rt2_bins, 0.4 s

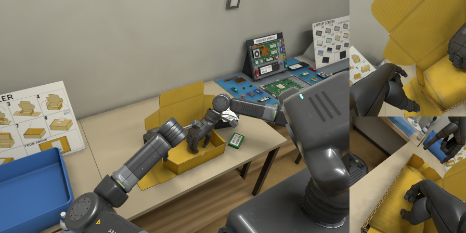R 519 -129 801, -1 -5 -100, -3 100 -5, 25, tips 15 27 124, 21 67 125, 4 68 125, -12 67 121, -28 69 109. L 518 67 890, 4 2 -100, -100 -1 -4, 52, tips 15 -1 126, 15 -93 126, 6 -43 74, -10 -40 66, -21 -39 59. Base. Camera -29 321 1566, 66 -38 -65, -48 -88 2

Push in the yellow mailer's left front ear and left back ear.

0 128 128 127 128 128 128 189 128 128 128 128 128 128 128 128 128 128 128 128 128 128 128 133 125 118 128 139 131 112 128 127 128 128 129 127 128 128 128 128 128 129 128 128 128 128 128 128
